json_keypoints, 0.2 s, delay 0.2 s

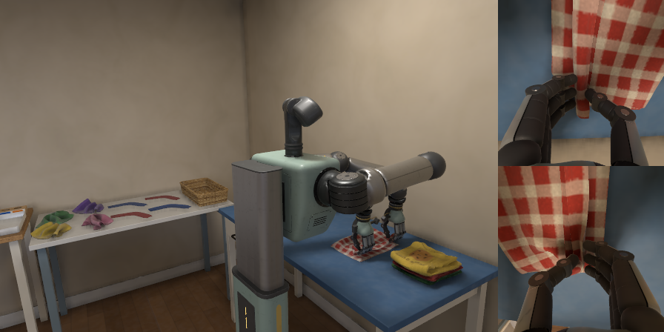R 431 4 875, 6 10 -99, -1 -100 -10, 7, tips 0 -13 145, 23 12 147, 0 12 147, -23 12 146. L 642 2 877, 0 11 -99, 1 99 11, 12, tips 0 15 145, 23 -15 147, 0 -14 146, -23 -15 146. Base. Camera -677 -897 1559, 51 84 -21, 85 -53 -5
{"right": {"points": [424.0, -8.0, 994.5, 431.0, 16.9, 876.5, 430.7, -9.5, 873.9], "thumb": [0.0, -12.5, 144.7], "index": [23.0, 12.0, 146.8], "middle": [0.0, 11.7, 146.7], "ring": [-23.0, 11.7, 146.3]}, "left": {"points": [642.5, -11.0, 996.2, 642.6, 17.6, 878.6, 642.3, -14.1, 875.2], "thumb": [0.0, 15.1, 144.6], "index": [23.0, -14.6, 146.8], "middle": [0.0, -14.5, 146.5], "ring": [-23.0, -14.6, 146.5]}, "base": [0.0, 0.0, 0.000]}

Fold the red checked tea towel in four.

{"right": {"points": [424.0, -9.1, 996.1, 430.5, 16.7, 877.8, 430.0, -18.0, 875.3], "thumb": [0.0, -16.6, 145.3], "index": [23.0, 15.0, 147.1], "middle": [0.0, 14.9, 146.7], "ring": [-23.0, 14.4, 146.6]}, "left": {"points": [640.9, -11.8, 997.1, 641.6, 18.2, 879.2, 641.4, -22.2, 875.9], "thumb": [0.0, 18.8, 144.9], "index": [23.0, -16.8, 146.7], "middle": [0.0, -17.4, 146.3], "ring": [-23.0, -17.6, 146.8]}, "base": [0.0, 0.1, 0.000]}
